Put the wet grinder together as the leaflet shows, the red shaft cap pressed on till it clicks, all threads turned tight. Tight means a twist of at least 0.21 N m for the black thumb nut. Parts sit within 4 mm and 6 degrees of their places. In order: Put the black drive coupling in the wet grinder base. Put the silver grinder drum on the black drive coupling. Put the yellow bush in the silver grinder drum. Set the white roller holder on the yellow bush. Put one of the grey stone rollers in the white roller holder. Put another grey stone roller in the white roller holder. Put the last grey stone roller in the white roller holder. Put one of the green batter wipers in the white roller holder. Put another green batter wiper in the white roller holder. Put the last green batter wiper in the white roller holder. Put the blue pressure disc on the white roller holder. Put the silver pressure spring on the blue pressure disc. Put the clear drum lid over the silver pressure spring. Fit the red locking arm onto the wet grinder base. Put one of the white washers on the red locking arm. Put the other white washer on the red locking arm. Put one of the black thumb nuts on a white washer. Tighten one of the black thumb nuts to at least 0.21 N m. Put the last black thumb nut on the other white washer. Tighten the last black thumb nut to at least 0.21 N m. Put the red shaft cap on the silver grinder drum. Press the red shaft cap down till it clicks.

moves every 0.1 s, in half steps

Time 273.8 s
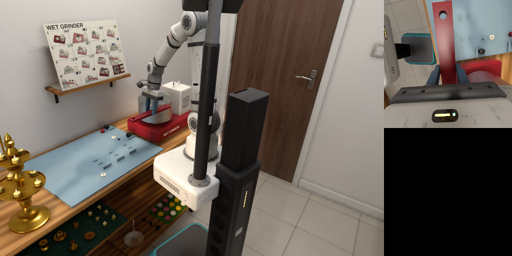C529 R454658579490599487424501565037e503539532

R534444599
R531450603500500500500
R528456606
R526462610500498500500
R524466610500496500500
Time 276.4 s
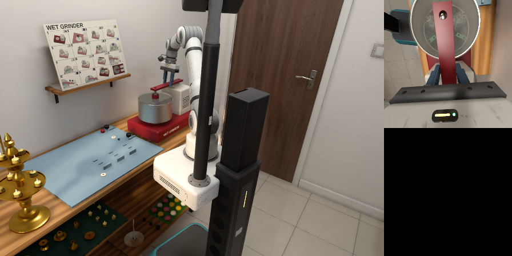C529 R470646654490598485419501559037e500561578

R500522500
R500520500
R500520500
R500518500
hold
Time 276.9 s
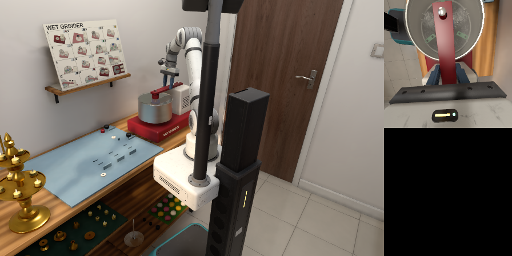C529 R470651654490598485419501559037e500562579

R500504500
hold
hold
R500502500500500500510
R500502500500500500509
hold
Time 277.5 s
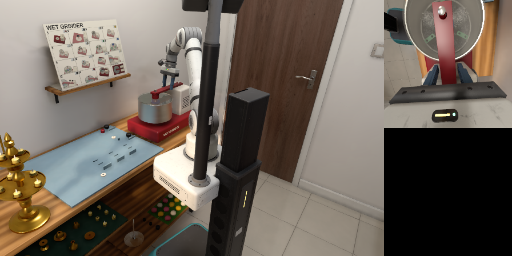C529 R470652654490598485419501559047e500562579

hold
hold
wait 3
R500474500
R498450498
R487434492500504500500
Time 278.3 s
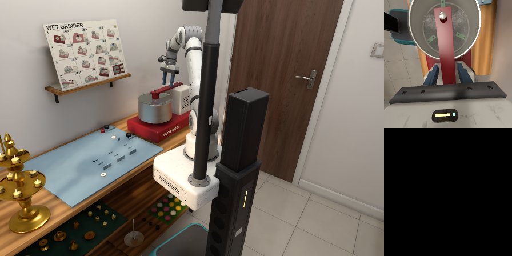C529 R470646654490598485419501559046e500561578

R471442483500506500497
R442460470502512498500
R420478456503518496500
R406498445505522497500
R402512442504524499500
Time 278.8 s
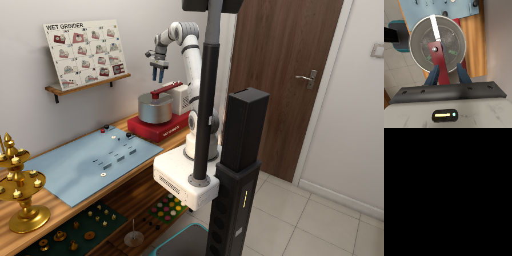C529 R453639644491599489428501569043e495556570

R405526441502524498500
R407532441503524496497
R411542442503524496500
R413548440503522496500
R421558442502522498500
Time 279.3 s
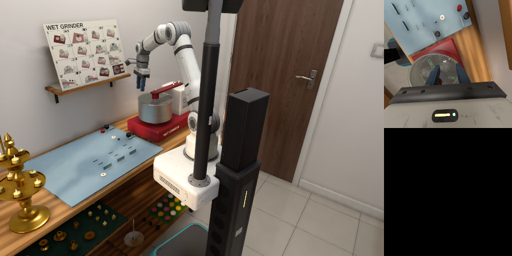C529 R430649629492599494444501583040e485555563

R425566442503522496497
R434574446503522496500
R440582447503520496500
R446588450501520496500
R449592453501520496500
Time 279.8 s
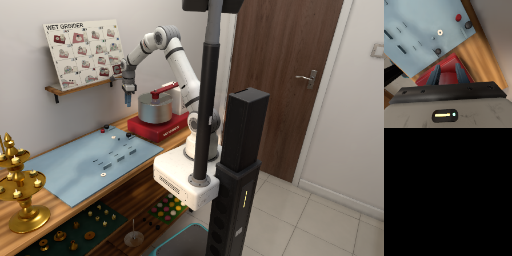C529 R414669616495600497460501592037e473560562

R455596456501520496500
R457596456503518496500
R457596456503518496500
R455596456503518496500
R456590462501518496500
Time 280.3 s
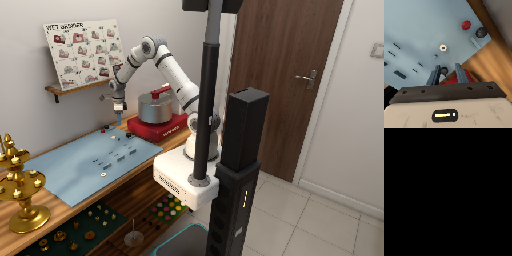C529 R403694605499600499475500597037e459571563

R457580466501516496500
R466562476500512498500
R474544483500508498500
R487522494
R494508497
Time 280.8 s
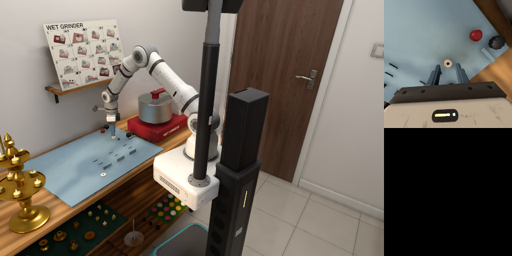C529 R397706600501600500483501599037e450581563

hold
hold
hold
R502514500
R502526500
R502534500
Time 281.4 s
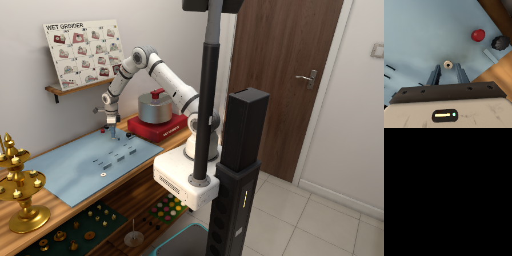C529 R397709600501600499483501599037e449583564

R500528500
R500516500
hold
hold
R500500500500500500463
hold
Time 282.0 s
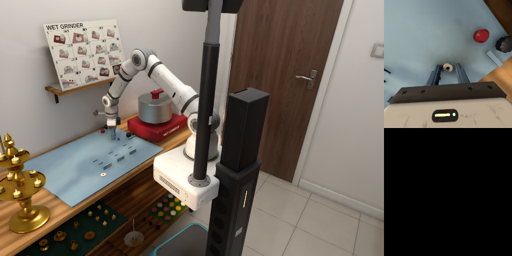C529 R397712600501600499483501599037e448585565

hold
hold
hold
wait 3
R502472500
R506444501
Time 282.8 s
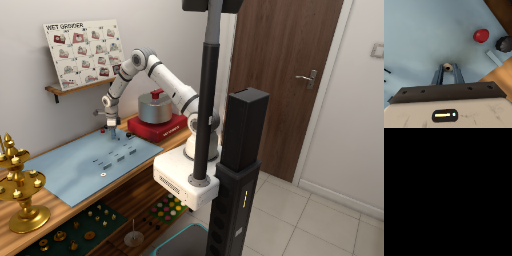C529 R397711600501600499483501599022e448584564

R517412507
R530398515500500502500
R540392527
R549396535
R549400543500502500500
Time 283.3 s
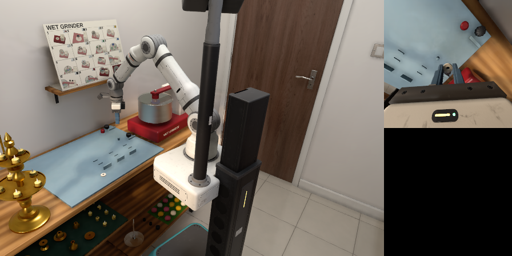C529 R404687605499600499483501599022e460569561

R550404551
R549406555
R551410560
R554414562
R558420565
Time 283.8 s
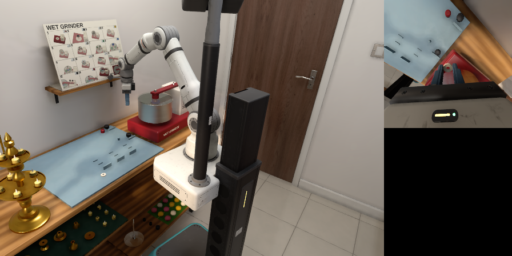C529 R417663619499600499484501599022e474559561

R565428568
R573440571
R581452573
R587460574
R589466572
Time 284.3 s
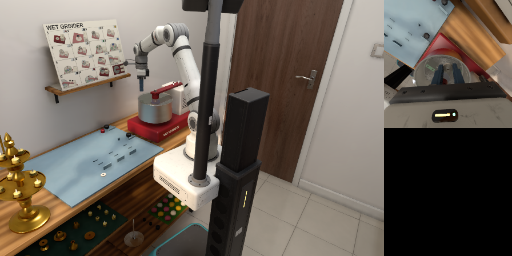C529 R435649637499600499484501599022e484557566

R591472571
R591474571500500498500
R593476573
R593478573
R593480571
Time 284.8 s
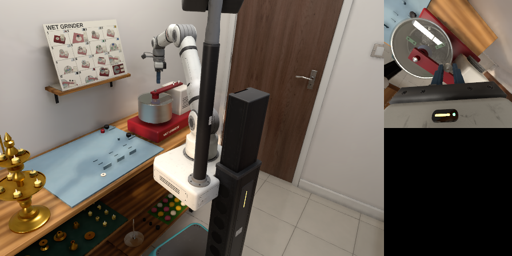C529 R458642656500600499484501599022e493559573

R593482571502500498500
R593486571
R590496568
R582504563
R565506548500498498500
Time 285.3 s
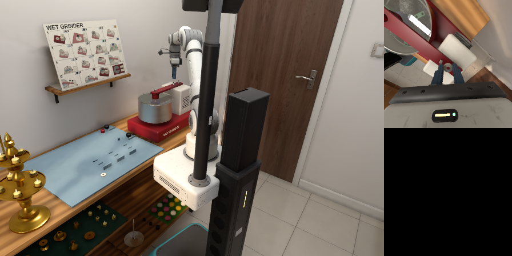C529 R481640673500600499484501599022e502566584

R545506532
R522504516
R509502506
hold
hold
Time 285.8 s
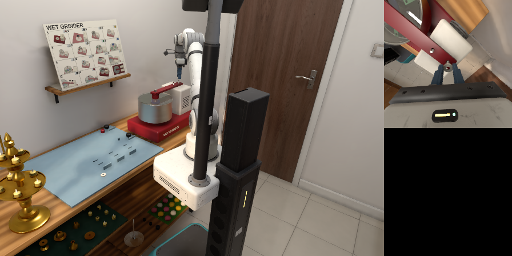C529 R487641677501600500483500599022e504569587

hold
R498510500
R498520500
R500524500
R500522500
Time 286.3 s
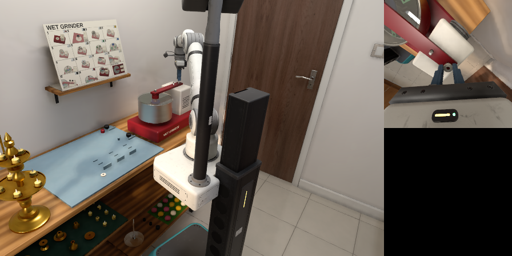C529 R487645677501600500483500599022e504569588

R500520500
R500520500
R500518500
R500516498
R500510498
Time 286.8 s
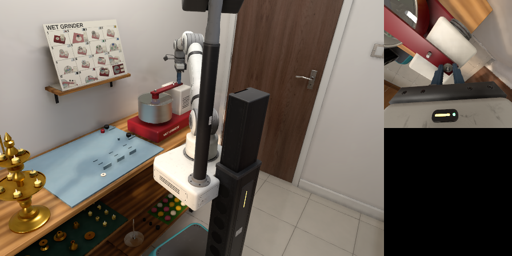C529 R487649677501600500483500599022e504570588

hold
hold
R500502500500500502510
R500500500500500502509
hold
hold
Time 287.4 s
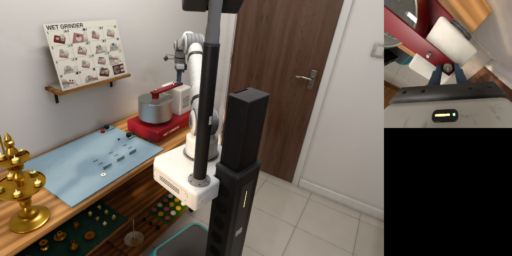C529 R487649677500600500483500599031e504570589

hold
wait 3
R500478498
R497454493
R491444472
R481454448
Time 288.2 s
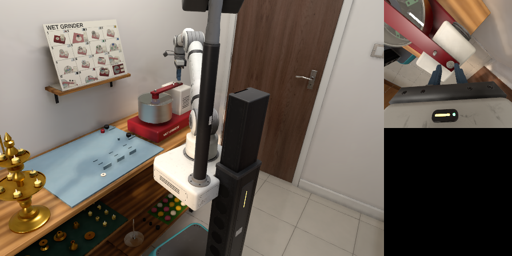C529 R486642674500600500483500599031e504567586

R471470420
R464486400
R460500390
R460508390500502500500
R460514392
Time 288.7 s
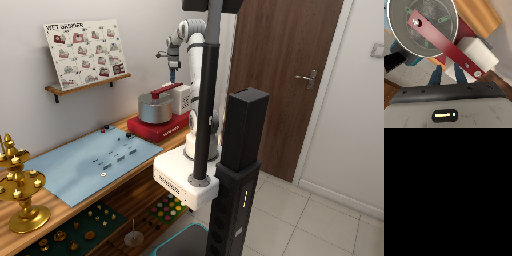C529 R477640649500600500484500599031e503552567

R458518391
R456522393
R456524393498500500503
R455526395
R455528397
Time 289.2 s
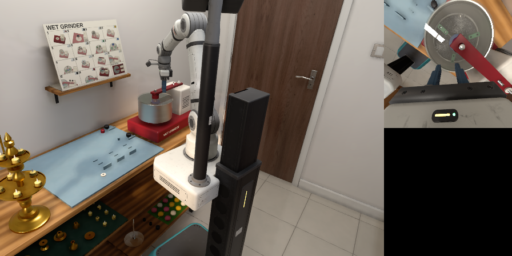C529 R466646622501600500484500599034e502544549

R453532398
R451534398
R448536400
R448540402
R448542404
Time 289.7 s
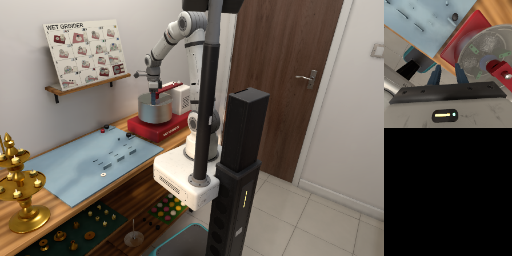C529 R453655596501600500484500599034e500541539

R447544406
R447546406
R447550406
R447552408
R447550408500500500503
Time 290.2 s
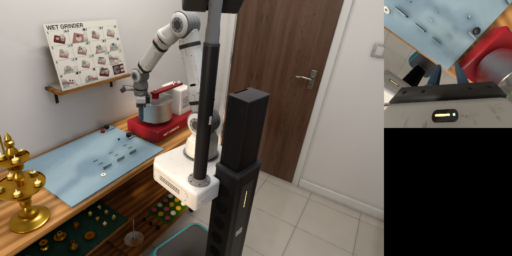C529 R440668573501600500484500599034e493542534

R447550410
R447552408
R447554410498500502500
R447554410
R447554410
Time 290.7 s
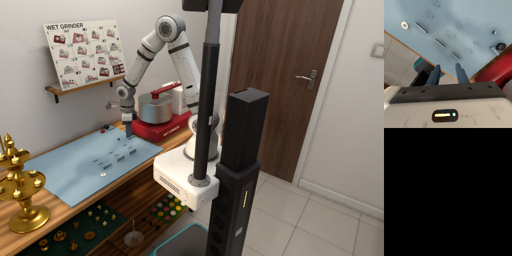C529 R428681550501600500484500599037e479546531

R445554407
R445554407
R447554410
R446556412
R446558412
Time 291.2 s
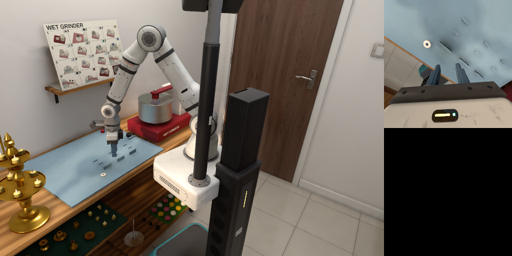C529 R415695527501600500484500599037e461554523

R449556418
R454552425500498502500
R465542443
R477532459
R487516480
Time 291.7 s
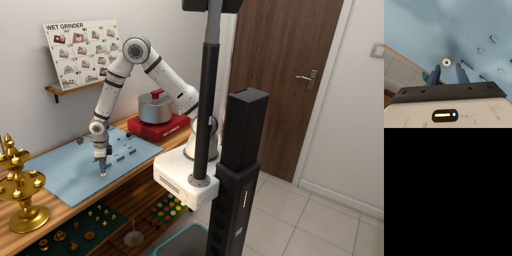C529 R406706512501600501483499599037e449564513

R495506493
hold
hold
R500514500
R500528500
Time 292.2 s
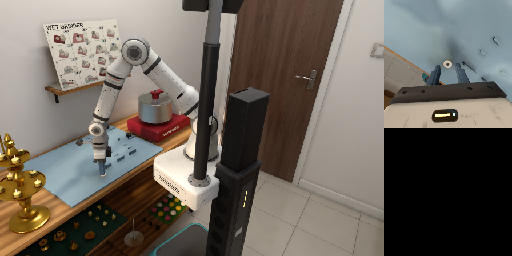C529 R406707512500600500483500599037e447565513

R500534500
R498528500
R500516500
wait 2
R502500500500500500463
hold
R500500500
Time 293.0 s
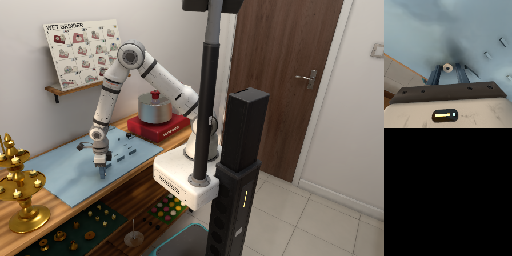C529 R405712512500600500483500599037e444569513

hold
hold
hold
hold
hold
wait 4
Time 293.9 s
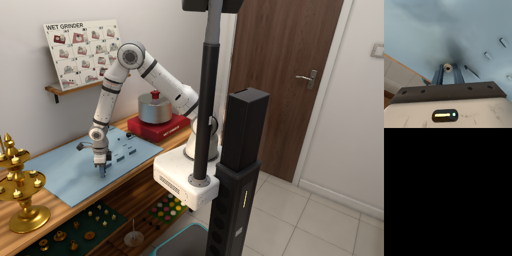C529 R405712512500600500483500599022e444569513

R502474502
R507444507
R517418529
R530412552
R538416574
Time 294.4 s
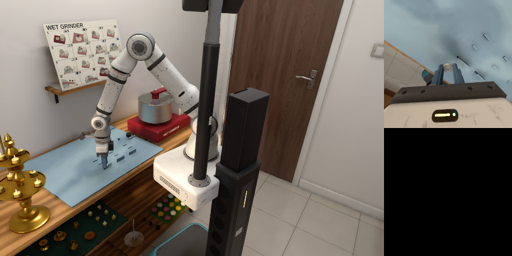C529 R408699517500600500483500599022e454559516

R546426583
R551436590
R553442594
R552446596
R554450599
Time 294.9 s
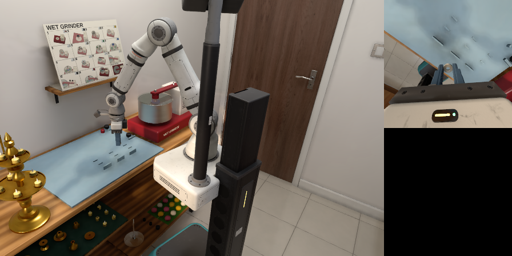C529 R421682539500600500483500599022e473548526

R554452599
R556452601
R554452601
R554454601
R554454601
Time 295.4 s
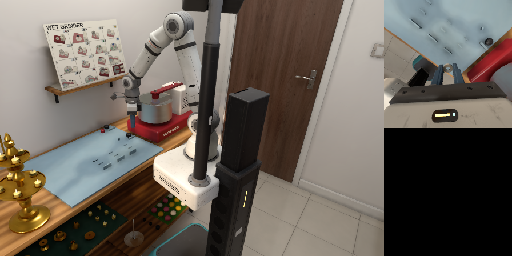C529 R434670564500600499483500599022e488542532

R556454601
R556454601
R556456601
R556456601
R555456603
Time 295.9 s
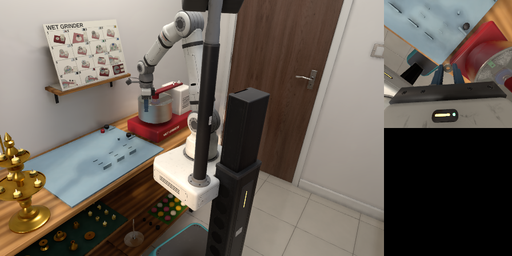C529 R448659589500600499483501599022e497541537

R555456603
R553458605
R551460604500502498500
R551462606
R548466608
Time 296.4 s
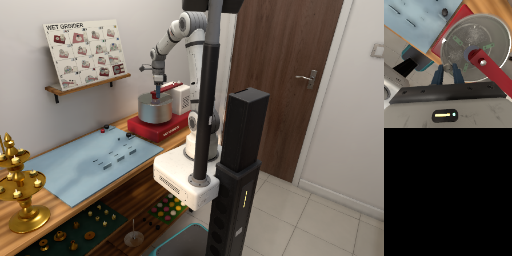C529 R461648615500600499484501599022e500543545

R548468608
R544472609
R542476611
R539482614
R539486614
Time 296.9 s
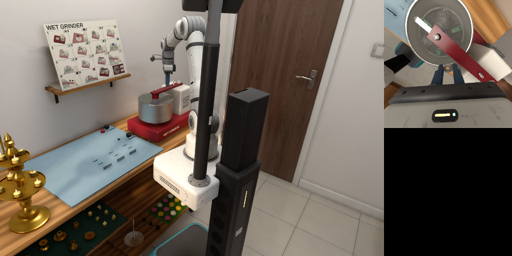C529 R472641642500600499484501599022e501549561

R536492610502498500500
R531498601
R523502579
R517504556
R509502528
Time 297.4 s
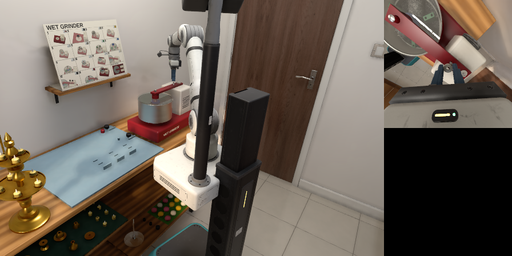C529 R479641665500600499483501599022e501560578

hold
hold
hold
hold
R498510500
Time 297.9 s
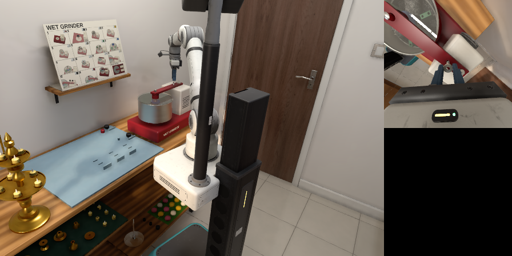C529 R479641666500600500483500599022e501561579

R498520500
R498524500
R500520500
R500518498
R500520498
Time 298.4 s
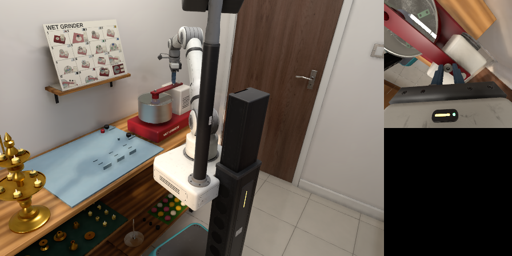C529 R479646666500600500483500599022e501562580

R500520500
R500518500
hold
hold
hold
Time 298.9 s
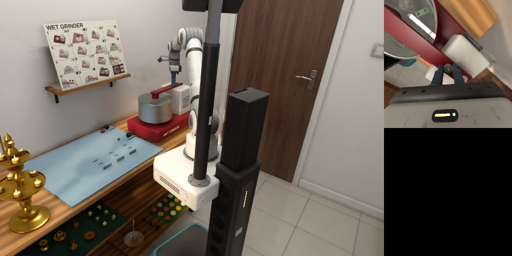C529 R479649666500600500483500599022e501563580

hold
R500500500500500500510
R500500500500500500509
hold
hold
